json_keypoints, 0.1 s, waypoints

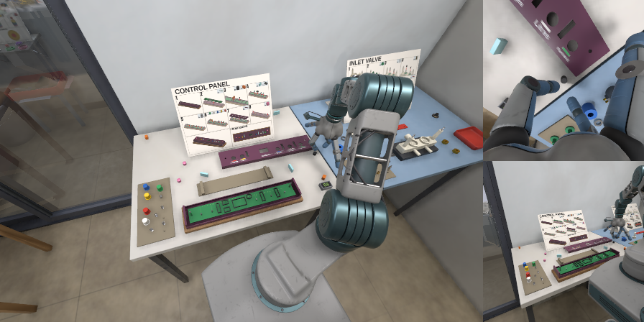R 443 -424 65, 0 0 -100, -7 -100 0, 26, tips 0 -23 157, 124 0 138, 0 23 158, -125 0 138. Base. Head -23 52. Camera 9 134 759, 56 -24 -79, -39 -92 0
{"arm": {"points": [443.0, -424.2, 184.5, 444.9, -400.7, 64.6, 441.8, -446.9, 64.4], "thumb": [0.0, -22.8, 157.3], "index": [124.1, 0.0, 137.8], "middle": [0.0, 22.5, 157.6], "ring": [-124.5, 0.0, 137.5]}, "base": [0.0, 0.0, 0.000], "head": [-0.397, 0.915]}

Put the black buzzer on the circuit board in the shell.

{"arm": {"points": [445.2, -423.5, 180.4, 446.2, -399.6, 60.6, 443.4, -446.0, 60.3], "thumb": [0.0, -23.0, 157.4], "index": [123.8, 0.0, 138.0], "middle": [0.0, 22.9, 157.8], "ring": [-124.5, 0.0, 137.6]}, "base": [0.0, 0.0, -0.001], "head": [-0.395, 0.915]}
